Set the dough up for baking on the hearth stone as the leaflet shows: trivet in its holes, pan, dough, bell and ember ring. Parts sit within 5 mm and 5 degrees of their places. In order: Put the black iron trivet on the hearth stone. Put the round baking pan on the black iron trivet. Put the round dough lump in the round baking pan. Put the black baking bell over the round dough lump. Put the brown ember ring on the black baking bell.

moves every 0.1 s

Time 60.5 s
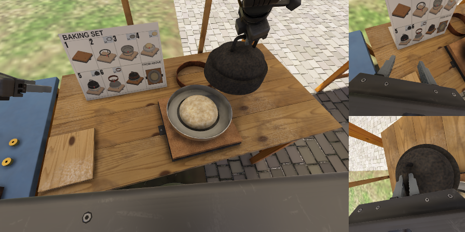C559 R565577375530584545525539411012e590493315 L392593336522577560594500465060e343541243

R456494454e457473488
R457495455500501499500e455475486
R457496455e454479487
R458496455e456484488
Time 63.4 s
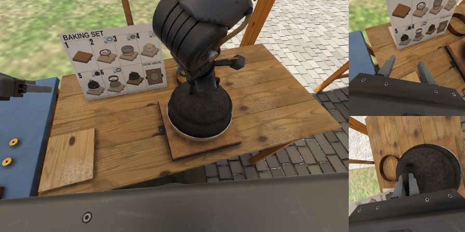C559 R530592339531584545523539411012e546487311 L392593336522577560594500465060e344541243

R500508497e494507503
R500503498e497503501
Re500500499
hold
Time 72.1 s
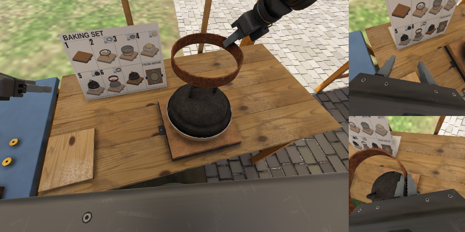C558 R546575366462584538576505564005e624509307 L392593336522577560594500465060e343541243

R496517462498492502500
R498528479
R499536492
R500537498
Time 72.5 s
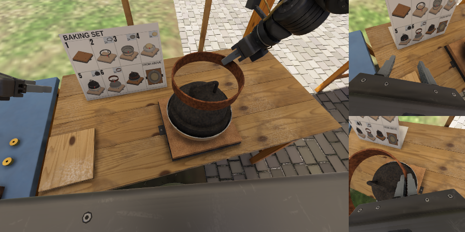C558 R544585356459584535572506569005e628515307 L392593336522577560594500465060e343541243

R500534499e499517508
R500524498e498512506
R500516498
R500506499499499502500
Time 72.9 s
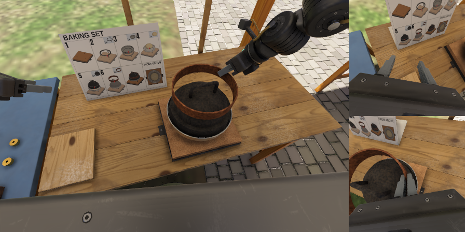C558 R545596356459584535572506569005e628520310 L392593336522577560594500465060e343541243

hold
R500498499
hold
R499498499498500501500
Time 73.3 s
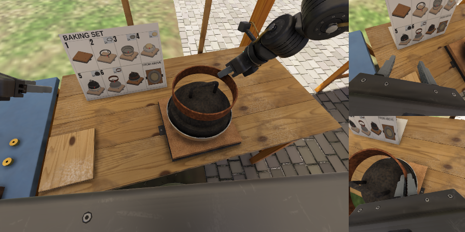C558 R545597356459584535571506570005e628521310 L392593336522577560594500465060e343541243

hold
hold
hold
hold
hold
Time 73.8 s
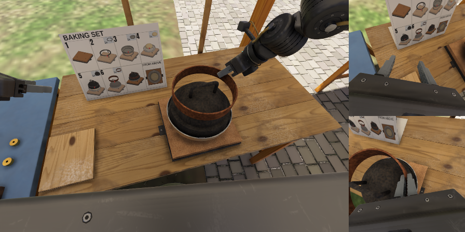C558 R545597356459585534571506570005e628521310 L392593336522577560594500465060e343541243

R500498498
hold
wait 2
R499503499500500500500
R498508498502500498500
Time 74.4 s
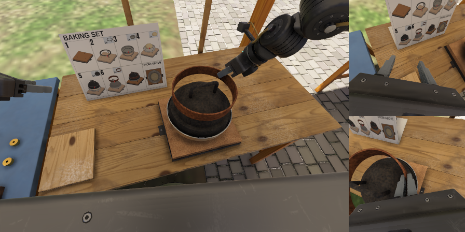C558 R544598356460585535571505570005e628521310 L392593336522577560594500465060e343541243

R498511498503500496500
R499512498502500496500
R499512498501500498500
R500513498
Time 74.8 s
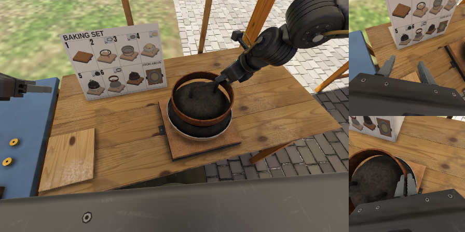C558 R544603356465585539572497570005e624522314 L392593336522577560594500465060e344541243

R500512499
R500510499
R500505499
hold
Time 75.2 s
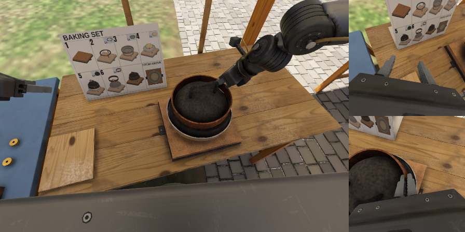C559 R544607356465585539572497570005e624525315 L392593336522577560594500465060e343541243

hold
hold
R500500500500500500510
R499500500500500500508
R499499499
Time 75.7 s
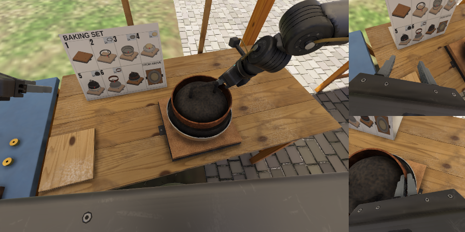C558 R544607356466585539572496570009e623525315 L392593336522577560594500465060e343542243

hold
R500498498
R500490499
R500479499499500500531
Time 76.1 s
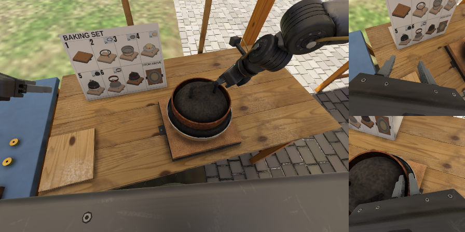C558 R544607355465585539572497570013e624524315 L392593336522577560594500465060e343542243

R501467498e503478489
R503461497500500500500e504474485
R508456496e508474480
R515456494e514478475
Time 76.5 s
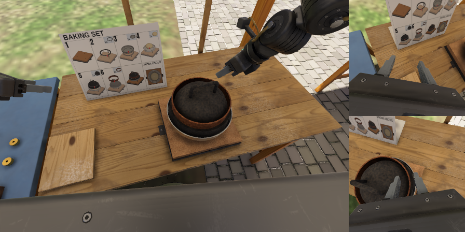C558 R545591355465585539572497570043e626515309 L392593336522577560594500465060e344541243

R529469490e526491469
R542484487e536505464
R548495486e539515462
R547499487e535518463
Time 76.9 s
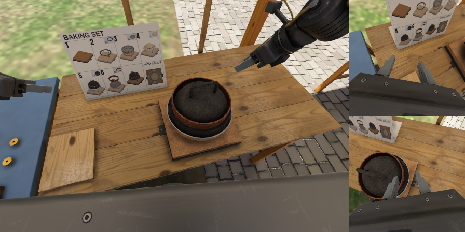C558 R559582350465585539572498570044e638515296 L392593337523577560594500465060e344541243

R538501489e528517469
R529500491
R520500494
R514500497
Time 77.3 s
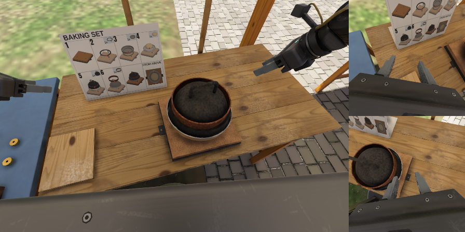C558 R571582347465585539572498570044e647521285 L392593337522577560594500465060e343542243

R508500499
hold
hold
R499500500
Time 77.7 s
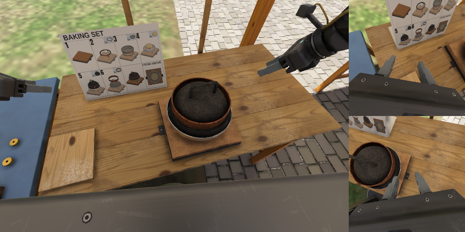C558 R574582346465585539572498570044e648522284 L392593336522577560594500465060e343541243

hold
hold
hold
R501500501
hold
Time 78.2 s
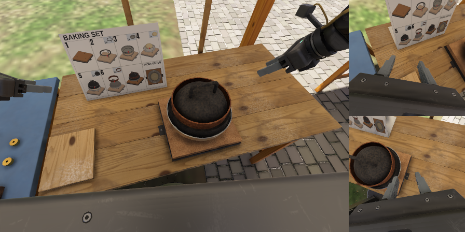C558 R574582346465585539572498570044e648522284 L392593336522577560594500465060e343541243

hold
hold
hold
hold
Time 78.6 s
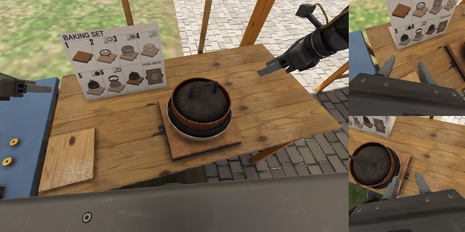C558 R574582346465585539572498570044e648522284 L392593336522577560594500465060e343541243

hold
hold
hold
hold
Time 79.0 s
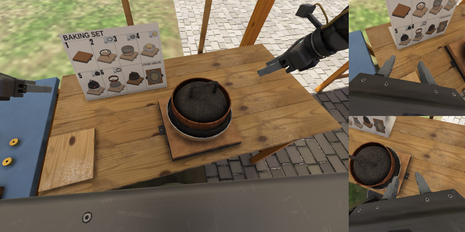C558 R574582346465585539572498570044e648522284 L392593336522577560594500465060e343541243

done
